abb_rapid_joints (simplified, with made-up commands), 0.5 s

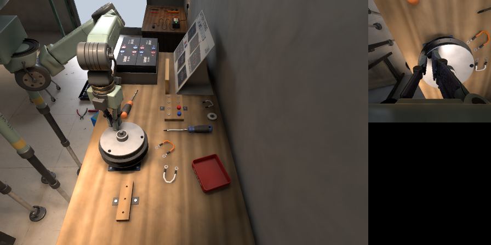R joints -22 115 73 113 61 94 -161, 534 -269 121, 0 0 -100, 91 -41 0, 11. Torso joints 594. Camera 649 -766 636, 18 66 -73, 98 -19 7
MoveAbsJ [-22.3,114.9,73.5,112.9,60.7,94.1,-161.5], v10, fine, tool0;
g_MoveTo 11.2;
Set_torso [593.7];

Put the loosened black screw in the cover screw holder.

MoveAbsJ [-20.0,106.1,67.9,114.2,65.7,102.4,-98.4], v80, fine, tool0;
g_MoveTo 13.9;
